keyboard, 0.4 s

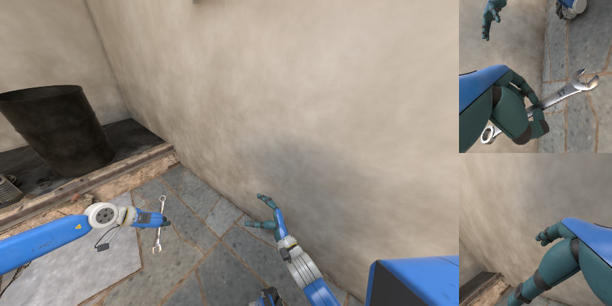R 94 509 352, -84 14 53, 49 -26 83, 96, tips 15 -12 123, 21 106 124, 4 106 125. L -279 590 341, -3 91 42, -100 0 -8, 5, tips 17 -31 106, 19 -59 109, 6 -45 63. Base. Head -10 35. Camera 884, 0 57 82, 100 0 0

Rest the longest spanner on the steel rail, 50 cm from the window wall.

L> s1 x5 B 112 25 8.1
